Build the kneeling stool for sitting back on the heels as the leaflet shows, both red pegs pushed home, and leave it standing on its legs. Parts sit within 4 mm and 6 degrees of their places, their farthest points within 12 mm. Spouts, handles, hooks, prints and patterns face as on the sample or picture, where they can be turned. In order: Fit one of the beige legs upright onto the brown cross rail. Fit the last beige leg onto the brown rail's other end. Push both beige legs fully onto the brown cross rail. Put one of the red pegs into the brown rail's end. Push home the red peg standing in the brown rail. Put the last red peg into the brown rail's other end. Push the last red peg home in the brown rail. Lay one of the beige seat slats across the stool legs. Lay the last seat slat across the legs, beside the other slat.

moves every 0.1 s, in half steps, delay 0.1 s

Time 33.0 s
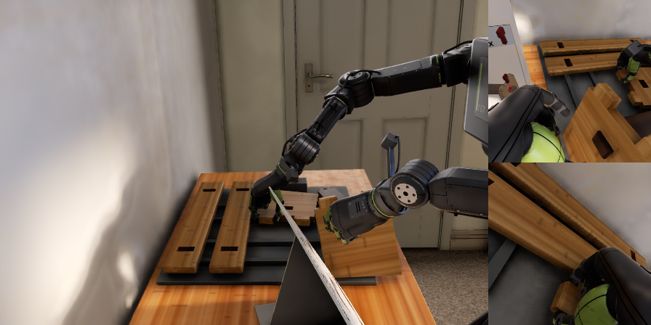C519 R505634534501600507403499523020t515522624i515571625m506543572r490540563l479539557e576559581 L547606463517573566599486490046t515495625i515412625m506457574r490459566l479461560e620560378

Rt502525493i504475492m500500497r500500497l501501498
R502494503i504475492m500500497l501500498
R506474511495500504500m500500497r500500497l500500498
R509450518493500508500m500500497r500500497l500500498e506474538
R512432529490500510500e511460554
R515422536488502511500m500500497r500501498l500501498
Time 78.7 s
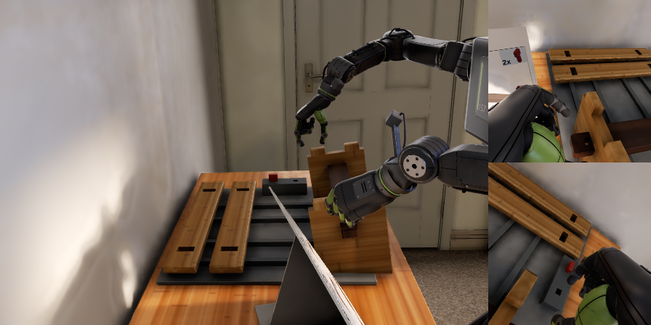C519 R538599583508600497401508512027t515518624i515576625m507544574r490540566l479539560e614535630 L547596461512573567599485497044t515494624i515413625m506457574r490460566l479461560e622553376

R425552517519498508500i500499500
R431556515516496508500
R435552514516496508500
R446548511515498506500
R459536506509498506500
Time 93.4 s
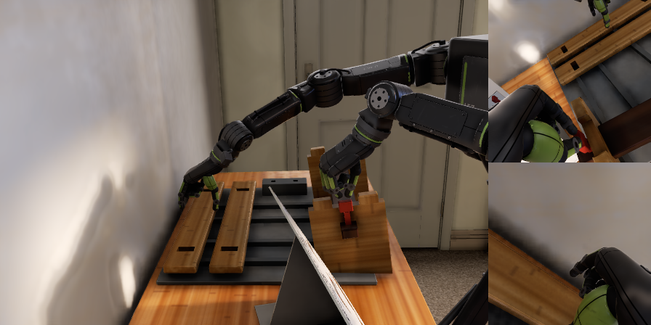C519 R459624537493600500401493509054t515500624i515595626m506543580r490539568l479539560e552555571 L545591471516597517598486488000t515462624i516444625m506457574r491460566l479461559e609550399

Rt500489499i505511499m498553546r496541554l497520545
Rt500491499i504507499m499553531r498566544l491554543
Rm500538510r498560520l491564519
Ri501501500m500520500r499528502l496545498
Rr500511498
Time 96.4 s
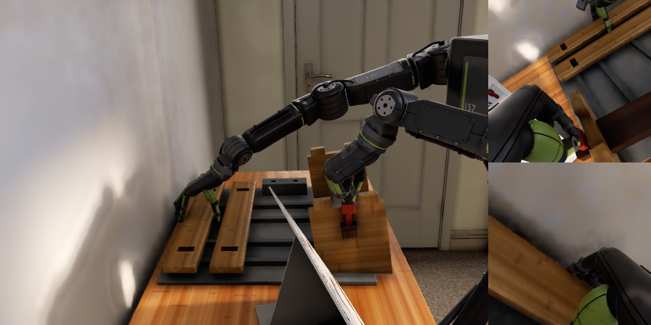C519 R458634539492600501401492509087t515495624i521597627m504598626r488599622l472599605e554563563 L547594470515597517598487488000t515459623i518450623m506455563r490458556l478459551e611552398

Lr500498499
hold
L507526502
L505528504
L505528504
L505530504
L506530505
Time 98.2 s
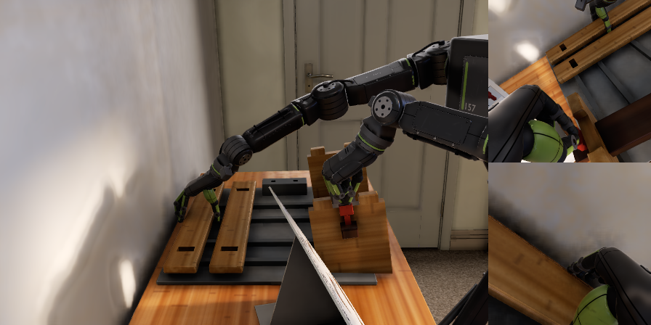C519 R458634539492600501401492509087t515495624i521597627m504598626r488599622l472599605e554563563 L546595471514598517599487488000t514457622i517448624m506455563r490457556l478459551e610553399

L511532502i501506498
Lt502494498i501508497
Lt502492497i501509496
Lt502493498i501509497
L510532500505500496500
L512536499509500496500t502491497i502511496
L512536499509500496500t502492497i502510496
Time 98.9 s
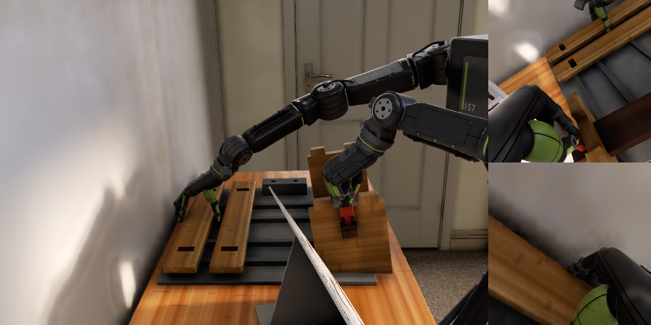C519 R458634539492600501401492509087t515495624i521597627m504598626r488599622l472599605e554563563 L546596471514597519599488488000t514457622i517448624m506455563r490457556l478459551e611554398

L512536499508500494500t502494498i501508497
L512536499508498494500t502495499i501506498
L512538499508498494500t502496499
L513536500i501505498
Lt502497499
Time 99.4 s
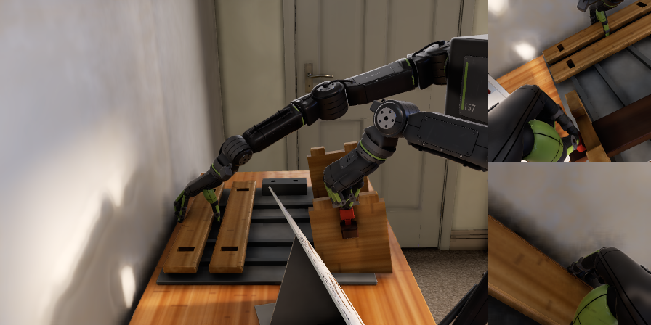C519 R458634539492600501401492509087t515495624i521597627m504598626r488599622l472599605e554563564 L546598471515595527599488488000t514457622i517447624m507455563r490457556l478459551e613556397

Li500504498
Lt502496499i501506498
R503498500 Lt502491497i502511496
L511536502t503487495i503515494
L514538502
L514540502t502488496i501513494
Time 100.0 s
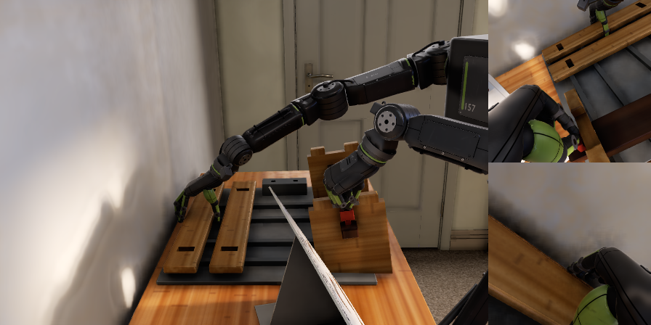C519 R458634539492600501401492509087t515495624i521597627m504598626r488599622l472599605e554563564 L546599470515595527599487488000t516456622i520448624m506455563r490457556l478459551e614556397

L512538503t501489496
L512536503t501490497i499511495
Lt502491497i501511496
hold
Lt503492497i502510496
Lt502494498i501508497
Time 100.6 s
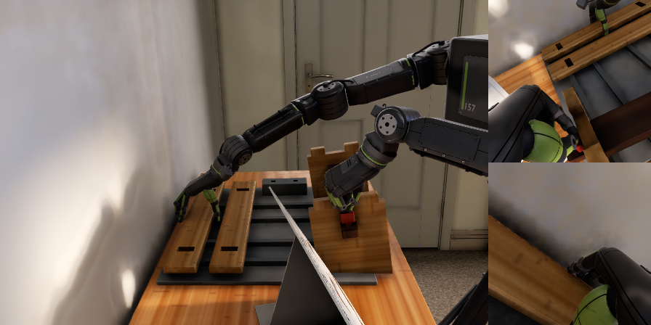C519 R458634539492600501401492509087t515495624i521597627m504598626r488599622l472599605e554563564 L546600471515595527599488488000t514456622i517448624m506455563r490457556l478459551e614557397

L513536500t502495499i501507498
hold
L513538500i501507497
L513540500t502495499i501506498
Lt502498500i501504499
Li501504499m500500501
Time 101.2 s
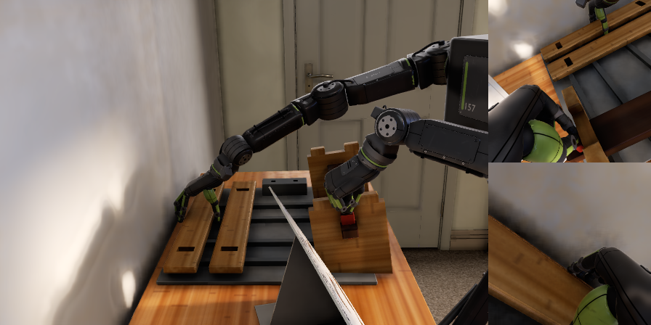C519 R458634539492600501401492509087t515495624i521597627m504598626r488599622l472599605e554563564 L546600471515595527599488488000t514457622i517448625m506455563r490457556l478459551e614557397

Lt501499500i500503499r500500501
Lt501500500i500501499m500500502r500501501l500500501
Rt500509500i500499498m500492499r500492500l500495502 L511528502t501501501i499500500m500500502r500501502
R502500499t500513500i500496498m500489499r500488500l500492503 L506510498t501511503i499491502m500501504r500502503l501501503
R503500498499500498500t500512500i500494499m500488500r500489500l500493503 L499490486t501526503i498477502m500500504r500503504l500501503
Rt500499500i500491499m500495500r500495500l500492502 L496468458502500499500t501531502i498471501m500501508r500500505l501502506
Rt500511501i500497501m500497501r500499500l500497501 L501454429507500502500t500526500i499475499r500500504
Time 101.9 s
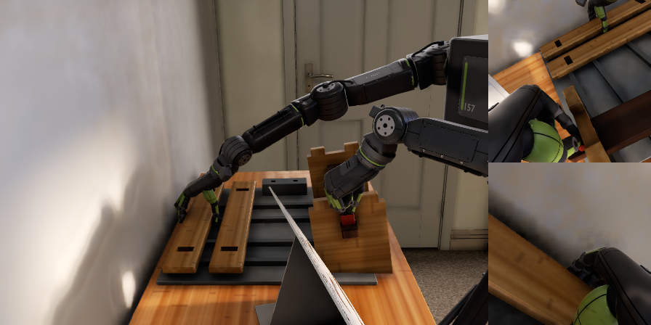C519 R458634538493600500401493509074t515502624i521592626m504590625r488590622l472592608e554563564 L546599469517595526598485488013t515472625i515433626m507456568r490460560l478460554e615555395

Rt501529499i499491501m500494500r500498500 L517462400519496505500t500513499i500488499r500500502l501501504
R508488501t503544493i499485500m500491499r500496500 L528476381532494509500m500500502r500500502l500500502
R510464503t503544492i499482499m500488498r500494500e493470523 L530484374540494510500r500500502
R516438501t502541492i500480499m501486498 L527488384538494511500
R538422494 L522492416529494508500r500500502
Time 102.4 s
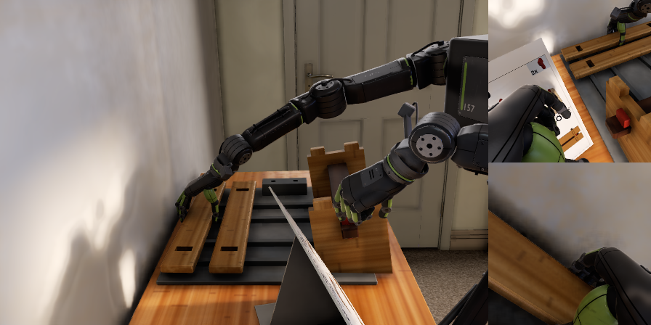C519 R459630538493600500401493509070t517506625i520591626m503591625r487591622l472589609e552557570 L549591440510586551599494490039t515490624i515416625m507457574r490459565l479461559e642556383

R561428491499500498500i500478499 L517494447519496505500
R576430488499500496500t499540492 L511496469512498503500
R594426481498502494500 L506498485
R609420475498502494500e513446553 Le496500501
R615418476500500493500e513446540
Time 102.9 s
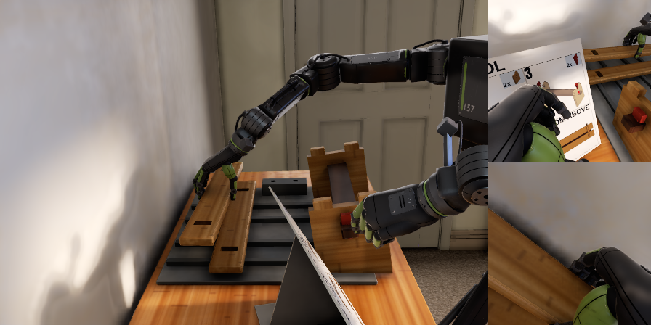C519 R479612534495600499401495510070t517506625i521591626m504591625r487591622l472589609e555542589 L552590428505578562600499492040t515491624i515416625m507457574r490459566l479461559e648557381

R615418476501500492500e514454532 Le491500502
R615418476e511460522
R612422475500502493500e510456513
R616440477500502490500e508468511
R618452481500500493500e506476505 L501498502
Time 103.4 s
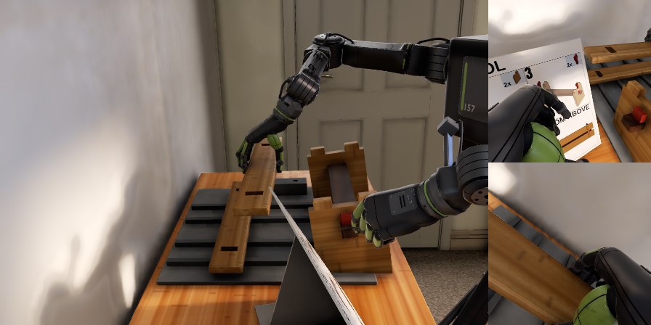C519 R510593526501600499401501511070t516506625i521591626m504591625r487591622l472589609e559531597 L552590428505578562600499492040t515491624i515416625m507457574r490459566l479461559e648557381

R619470485500500493500t498540492i500479500r501493500e503480498
R607488489500502493500e498490491
R582506493e495500486
R552514496e494506489
R523506497e497502492
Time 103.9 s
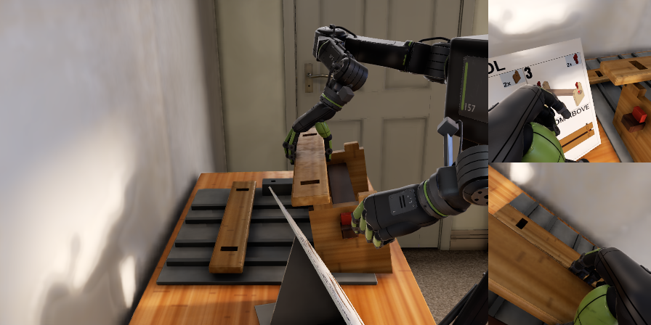C519 R537590522505600498401505512070t515506625i521591626m504591625r488591622l472589609e559529596 L552590428505578562600499492040t515491624i515416625m507457574r490459566l479461559e648557381

Re499498496
hold
hold
hold
hold
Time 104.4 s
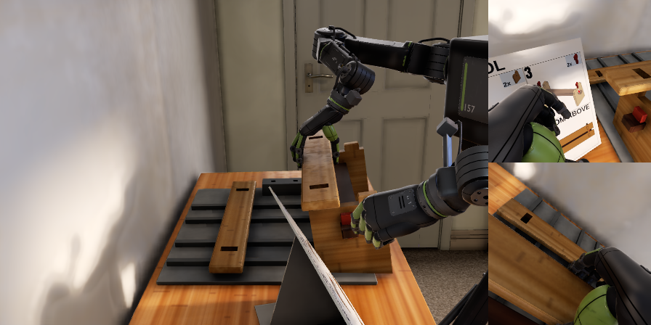C519 R538591522506600498401506512070t515506625i521591626m504591625r488591622l472589609e559529595 L552590428505578562600499492040t515491624i515416625m507457574r490459566l479461559e648557381

L502498503
hold
hold
R503500500500498497500
R504506499499498496500
R506510498
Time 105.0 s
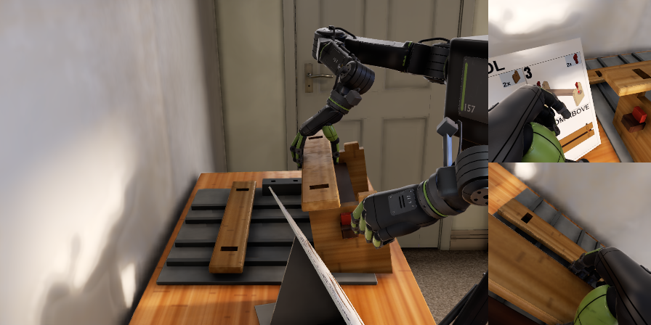C519 R539592522507600498401507511070t515506625i521591626m504591625r488591622l472589609e559530595 L552590429505578562600499492040t515491624i515416625m507457574r490459566l479461559e648557381

R504512499
R506514501
R506516501
R506516501
R504516502
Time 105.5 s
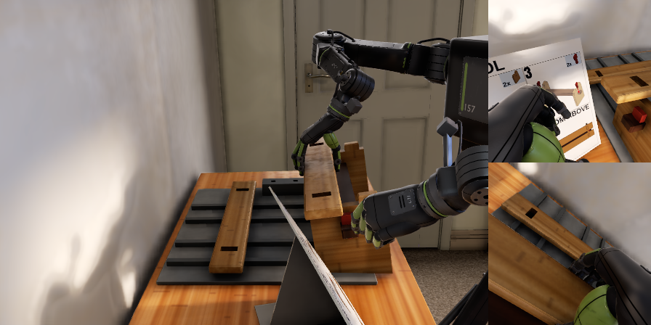C519 R539598521508600498401508511070t515506625i521591626m504591625r488591622l472589609e558532594 L552590429505578562600499492040t515491624i515416625m507457574r490459566l479461559e648557381

R504508502
Rt501540492m500486498
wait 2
R504502502t500521498i500490500m500493499r500496500
R504498502t499500500i500499500m501500500r500500501
Rt500498500i500502500m500502500r500502500l500502500
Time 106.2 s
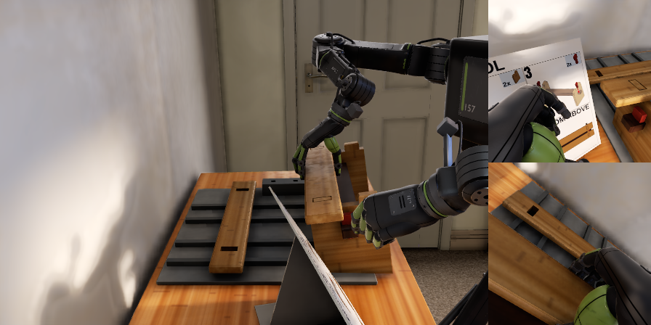C519 R540599521508600498401508511072t515505625i521592626m504592625r487592622l472589609e558533594 L552590429505578562600499492040t515491624i515416625m507457574r490459566l479461559e648557381

R502494503t500496500i500504500m500504500r500504500l500504499
R500476503t500489500i500506501m500508500r500508499l500510496
R490456503i500506500m500508500r500508500e505474504
R461456505501500502500t500495499m500503500r500503500
R429472509502500503500m500499500l500501499
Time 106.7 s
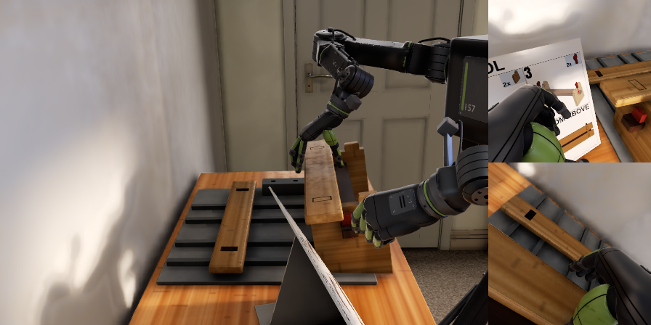C519 R536592522507600499401507511090t515494625i521597627m504601625r487601622l472599605e559529595 L552590428505578562600499492040t515491624i515416625m507457574r490459566l479461559e648557381

R405498517500500507500i500503498
R395520524500498513500
R396540529500496517500i500505498e499524506
R400552531500496517500e497526500
R409566529500498513500e495536496 L504496502
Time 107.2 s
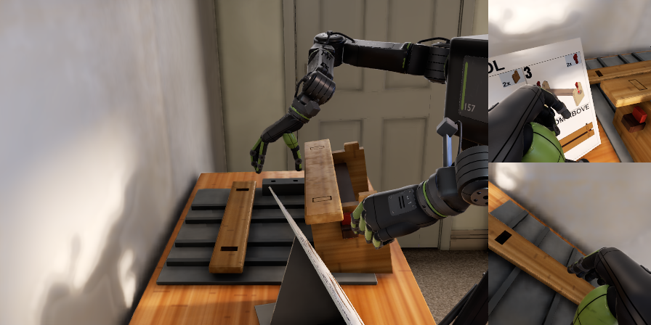C519 R508599528497600500400497509088t515495624i521596627m504599625r487599622l473595607e559534597 L552590429505578562600499492040t515491624i515416625m507457574r490459566l479461559e648557381

R419580526499498508500e492546489
R427588523e487546477
R434590522
R449574519
R465554514
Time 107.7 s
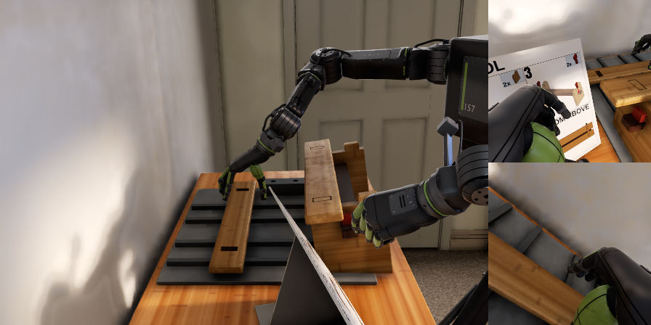C519 R488621535494600500401494508088t515495624i521597627m504599625r487599622l473595607e556546592 L552590429505578562600499492040t515491624i515416625m507457574r490459566l479461559e648557381

R483526508
hold
R503498500
hold
hold
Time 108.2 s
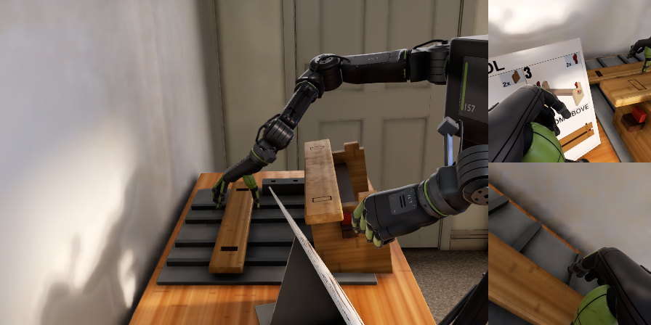C519 R486624536493600500401493508088t515495624i521597627m504599625r487599622l473595607e556548591 L552590429505578562600499492040t515491624i515416625m507457574r490459566l479461559e648557381

hold
R500520500501502502500
R498538501
R498542501
R498536501e495516481
R500520500e496508485
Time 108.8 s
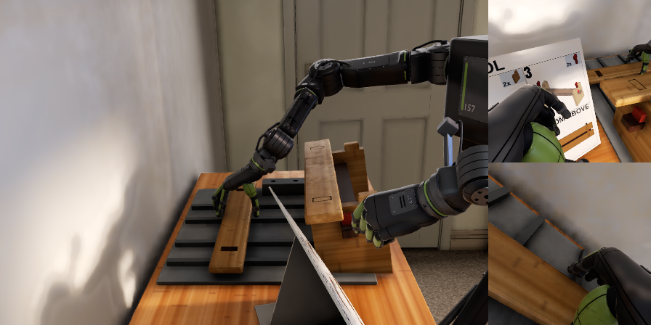C519 R485632536493600501401493509088t515495624i521597627m504599625r487599622l473595607e555552588 L552590429505578562600499492040t515491624i515416625m507457574r490459566l479461559e648557381

hold
R501498502
Ri500505498
Rt500508500i500502498m500494500r500494500l500494502
Rt500514500i500495498m500488500r500488500
Rm500488500r500488500l500494502
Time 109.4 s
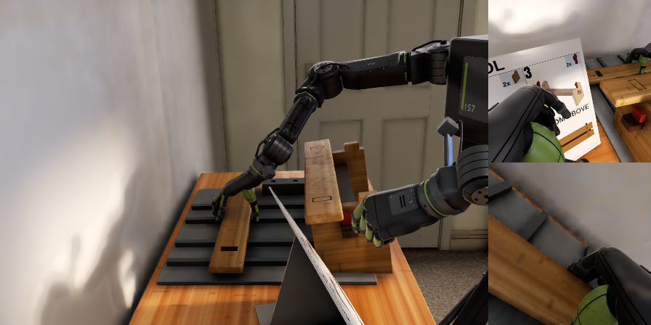C519 R485634536492600501401492509082t515499624i521596627m504595625r487596622l473591609e555553587 L552590429505578562600499492040t515491624i515416625m507457574r490459566l479461559e648557381

Rt500502500i500495498m500495500r500495500l499499500
Ri500492499m500501500r500501500l499501499
Rt501518500i500496501m500496500r500498500l499504499
R504494502t502534497i500489501m500492499r500497500
R506472501t503546492i500483501m500488499r500494500
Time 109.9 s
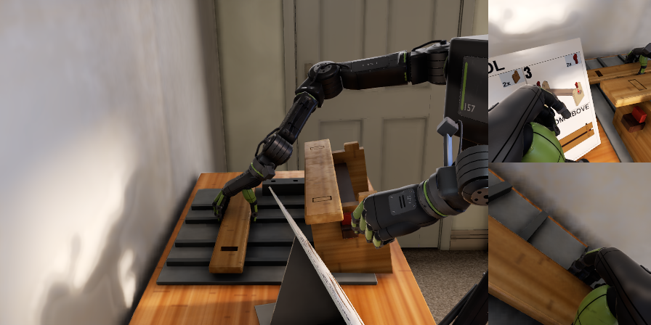C519 R485634536493600501401493509072t515504624i521591625m504591625r487591622l473586610e555553588 L552590429505578562600499492040t515491624i515416625m507457574r490459566l479461559e648557381

R507446500t503543492i500480500m500487498
R526416491500502500500t501542491i500479499m501485498
R550398483500502497500t500541491i500478499r501493500e504446522 Le496502501
R566390475499500496500e505442519 Le496502501
R574390472500502493500e506444515
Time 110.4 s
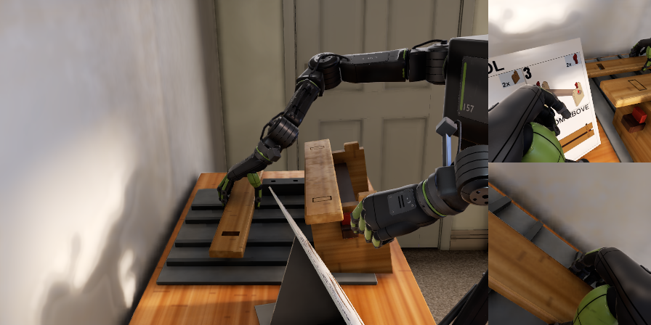C519 R492617533494600500401494510070t517507625i521592626m504591625r487591622l472589609e557542594 L552590429505578562600499492040t515491624i515416625m507457574r490459566l479461559e648557381

R578396471500502490500e505450506
R581400471500502490500t499540491e505452504
R589414475500502493500t499539492i500480500m500486498e506458501
R600430479501500494500t499537493i500481500e505464496
R610450482501500494500t499536493i500482500e503472498
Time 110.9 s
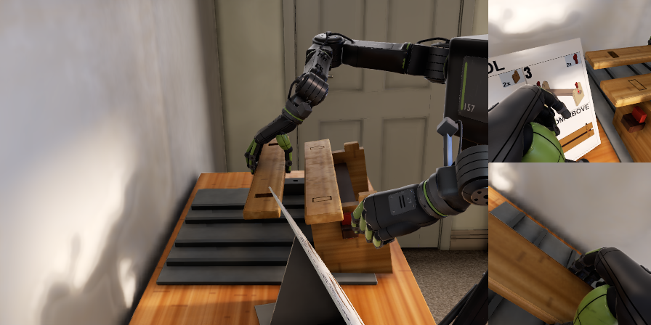C519 R515593525501600500401501512070t516507625i521591626m504591625r488592622l472589609e559530596 L552590429506578562600499492040t515491624i515416625m507457574r490459566l479461559e648557381

R613466487499502496500t498535494m501487499r500494500e501478492
R614478489499502496500i500483500e499480488
R614482489e495482476
R613484490502500496500e490484467
R608488491501500494500e490484460
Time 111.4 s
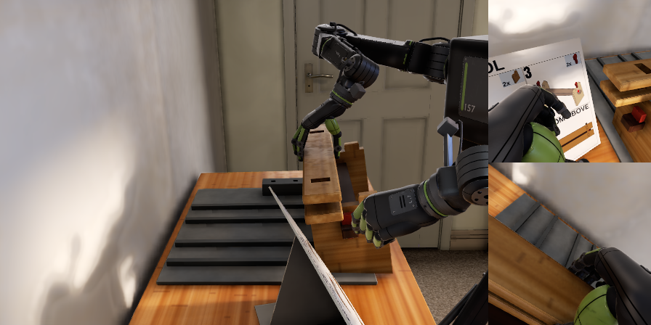C519 R545586520504600499401504513070t515506625i521591626m504592626r487592621l472589609e558525591 L552590429505578562600499492040t515491624i515416625m507457574r490459566l479461559e648557381

R585500493e490492460
R559510495e491500464
R532508499e495502476
Re498502494
hold
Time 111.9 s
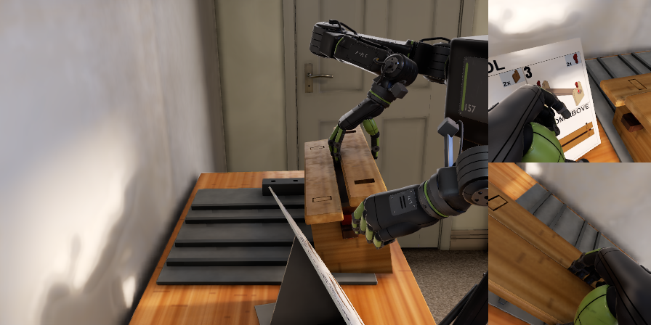C519 R562588518506600499401506513070t515506625i521591626m504592626r487592621l472589609e556524584 L552590428505578562600499492040t515491624i515416625m507457574r490459566l479461559e648557381

hold
hold
hold
R506500501497500500500
R508506501
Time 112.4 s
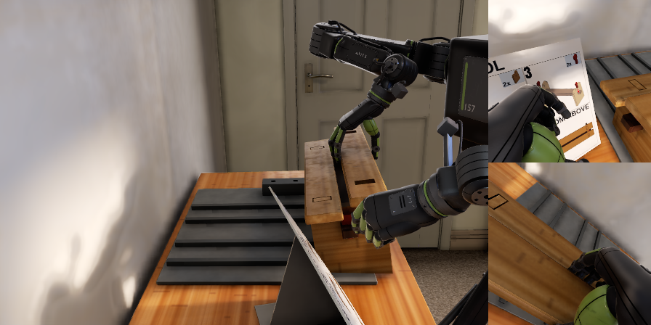C519 R562588518506600499401506513070t515506625i521591626m504592626r487592621l472589609e556525585 L552590429505578562600499492040t515491624i515416625m507457574r490459566l479461559e648557381

R508510504497500500500
R507512502
R504514502t501535494i499482500r501493500
R506514501
R506516501
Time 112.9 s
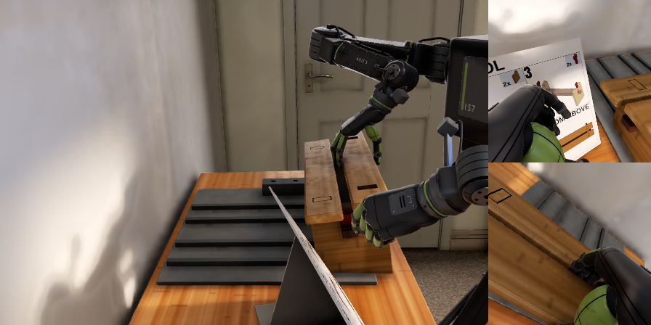C519 R563593518506600497401507512070t515506625i521591626m504592626r488592621l472589609e555528584 L552590429505578562600499492040t515491624i515416625m507457574r490459566l479461559e648557381

R506514501
R504506502
hold
Rt501536493m500486498
hold
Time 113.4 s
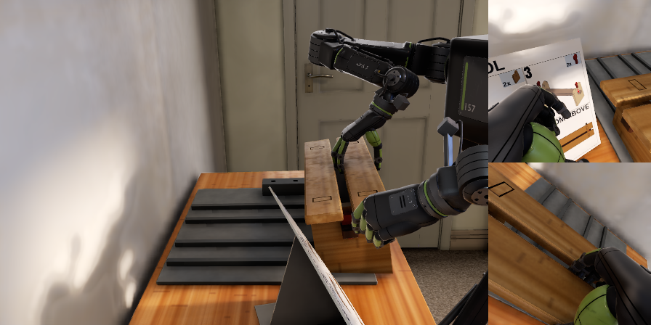C519 R563595518506600497401507512070t515506624i520591626m504592625r488592621l472589609e554530583 L552590429505578562600499492040t515491624i515416625m507457574r490459566l479461559e648557381

R504504502t501528496i500486500m500489499r500495500
R504502502t500510500i500495500m500496500r500498500
R506498501t500499500i500501500m500501500r500501500l500501500
Rt500497500i500503500m500503500r500503500l500503499
R503494500t500495500i500505500m500505500r500505500l500505498e500492500
R500472503t501490500i500506500m501506500r500506500l500505498e506476505
R492448506t500494500m500504500r500503500
